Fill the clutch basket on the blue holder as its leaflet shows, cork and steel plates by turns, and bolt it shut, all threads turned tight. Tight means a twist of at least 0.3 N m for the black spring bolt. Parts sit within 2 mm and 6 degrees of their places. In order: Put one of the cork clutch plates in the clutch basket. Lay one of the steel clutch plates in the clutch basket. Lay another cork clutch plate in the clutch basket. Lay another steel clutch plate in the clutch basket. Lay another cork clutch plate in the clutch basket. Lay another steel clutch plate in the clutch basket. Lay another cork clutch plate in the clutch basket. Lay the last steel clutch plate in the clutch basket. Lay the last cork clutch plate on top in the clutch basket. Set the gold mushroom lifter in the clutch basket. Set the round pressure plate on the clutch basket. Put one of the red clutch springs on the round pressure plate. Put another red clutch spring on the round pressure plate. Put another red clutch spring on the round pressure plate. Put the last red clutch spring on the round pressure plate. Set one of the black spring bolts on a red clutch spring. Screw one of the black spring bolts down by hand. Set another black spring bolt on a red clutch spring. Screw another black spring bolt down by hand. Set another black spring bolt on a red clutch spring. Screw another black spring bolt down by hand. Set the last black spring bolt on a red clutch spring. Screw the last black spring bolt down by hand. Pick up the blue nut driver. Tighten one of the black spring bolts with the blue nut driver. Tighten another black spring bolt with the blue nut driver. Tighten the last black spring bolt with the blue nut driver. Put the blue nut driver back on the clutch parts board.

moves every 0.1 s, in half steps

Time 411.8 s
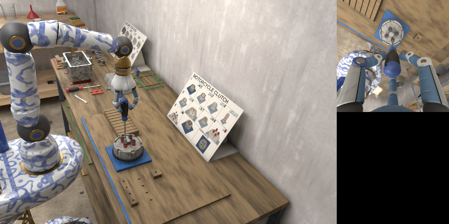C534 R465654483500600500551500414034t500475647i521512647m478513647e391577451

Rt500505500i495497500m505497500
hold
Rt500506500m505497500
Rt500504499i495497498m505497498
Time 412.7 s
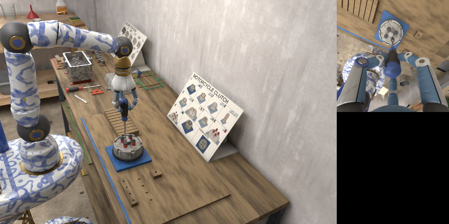C534 R465654483500600500537500407027t500479647i520509647m483512647e391577451

R500500500500548500500i480490490
R500498500500520500500i478493489m515486490
hold
Ri475495489m512484491
R500498500500504500500
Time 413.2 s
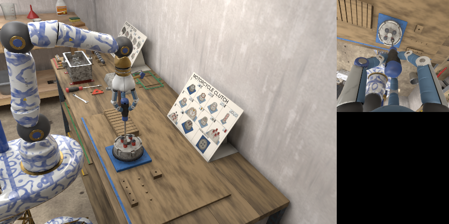C534 R465654483500600500523500403027t500479646i522508647m486513646e391577451

R500498500500520500500
R500498500500532500500i475496489m511483491
R500498500500524500500
R500498500500512500500t501514493i473498488m509481491
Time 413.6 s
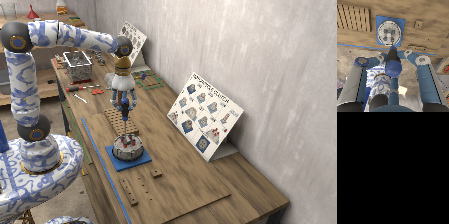C534 R465654483500600500508500400027t500479646i523507647m487514646e391577451

hold
Rt501514493i472500488m508479491
R500498500500504500500
R500498500500518500500t501514494i471500488m508478491
